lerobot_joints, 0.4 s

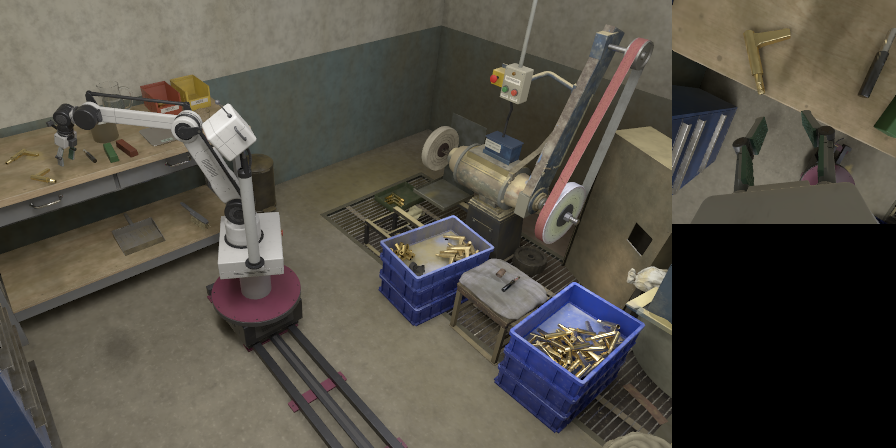R joints 10 24 84 -6 71 -162, 789 -157 1010, 30 -15 -94, -45 -89 0, 53. Torso joints 21. Base. Camera -132 2025 2179, -11 -79 -60, -99 14 1
{"j1.pos": 9.8, "j2.pos": 24.3, "j3.pos": 84.4, "j4.pos": -6.1, "j5.pos": 71.3, "j6.pos": -162.1, "grip.pos": 42, "t1.pos": 21.1, "forward.pos": 0.0, "left.pos": 0.0, "turn_left.pos": 0.0}

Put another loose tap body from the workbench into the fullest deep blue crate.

{"j1.pos": 9.4, "j2.pos": 41.1, "j3.pos": 75.3, "j4.pos": -5.9, "j5.pos": 70.8, "j6.pos": -162.7, "grip.pos": 42, "t1.pos": 21.1, "forward.pos": 0.0, "left.pos": 0.1, "turn_left.pos": 0.0}
